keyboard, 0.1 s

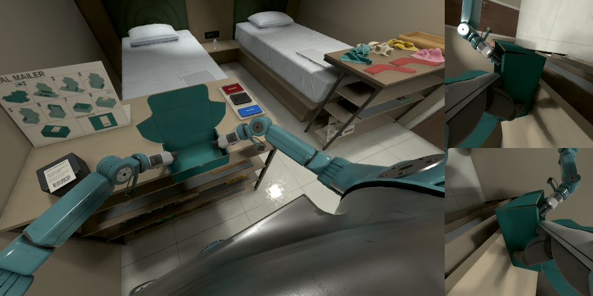R -6 538 431, -28 79 54, -90 -2 -43, 3, tips 14 47 122, 20 66 124, 4 66 125. L -239 530 339, -22 78 58, -93 0 -36, 9, tips 16 -47 120, 21 -71 124, 4 -70 124. Base. Head -27 53. Camera 563, 0 80 60, 100 0 0

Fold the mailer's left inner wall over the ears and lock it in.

R> x3 L> x9 middle 0 1 0
